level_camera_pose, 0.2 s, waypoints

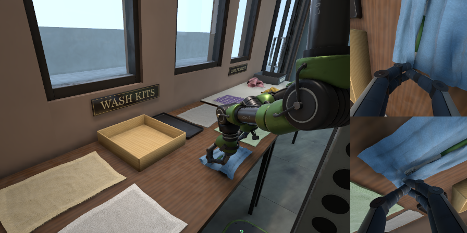R 317 495 841, -35 90 28, -89 -21 -41, 0, tips 0 -6 145, 12 3 146, -12 3 147. L 179 506 688, -36 89 29, 68 47 -56, 0, tips 0 3 141, 12 -3 146, -12 -3 146. Base. Camera 546, 2 41 91, 100 -4 0
R579624460465590528411479459000t500500500i500500500m500500500 L545626422464589529568547444000t500500500i500500500m500500500 B500500500

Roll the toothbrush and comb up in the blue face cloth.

R579624460466590528419486443000t500529481i500477487m500476486 Lt500504502i500499500m500498501
